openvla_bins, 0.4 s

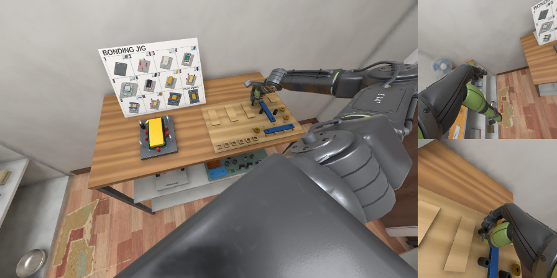R 237 -200 790, 0 56 83, -3 -83 56, 13, tips 15 32 125, 24 59 126, 6 59 126, -10 40 66, -22 39 59. L -523 44 94, 0 56 83, 60 67 -45, 96, tips 15 12 123, 21 -106 124, 4 -106 125, -13 -107 122, -28 -104 102. Base. Head -37 56. Camera 581, 0 -56 -83

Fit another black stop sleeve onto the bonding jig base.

128 126 124 128 128 128 0 129 134 126 127 125 127 128 125 127 128 128 125 129 128 125 128 128 128 128 128 128 255 128 128 128 128 128 128 128 128 128 128 128 128 128 128 128 128 128 128 128 128
